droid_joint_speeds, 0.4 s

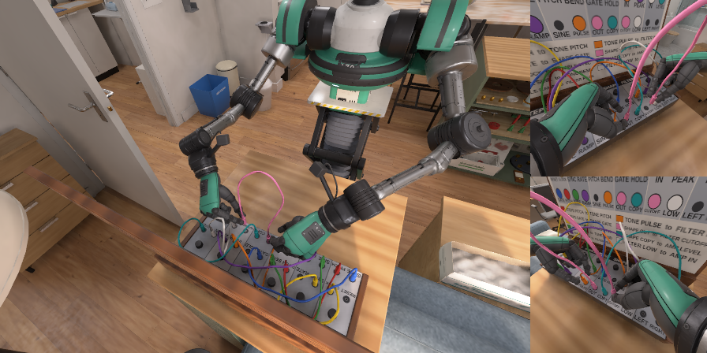R joints 47 19 -20 69 60 -69 13, 627 -107 115, -16 60 -79, 98 19 -5, 0, tips 13 37 125, 16 56 127, 7 45 63, -10 43 56, -22 42 51. L joints 60 23 -55 67 77 -47 26, 625 -1 108, -15 -63 -76, -97 22 0, 7, tips 15 -31 124, 16 -62 125, 6 -44 73, -10 -40 65, -21 -39 57. Torso joints 337. Base. Camera 877 145 635, -57 -37 -73, -46 88 -8

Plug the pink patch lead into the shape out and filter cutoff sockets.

[-0.30, 0.13, 0.12, 0.64, -0.12, -0.14, 0.74, 1.00, 0.002, 0.002, 0.000, 0.001, -0.001, -0.002, 0.000, 0.000, 0.001, 0.000, -0.001, 0.004, 0.002, 0.000, 0.003, -0.17, 0.38, 0.05, 0.80, -0.33, -0.02, 0.87, 0.90, 0.000, 0.000, 0.000, 0.000, 0.000, 0.000, 0.000, 0.000, 0.006, 0.000, 0.000, 0.002, 0.000, 0.001, 0.002, 0.000, 0.000, 0.000, 0.000]
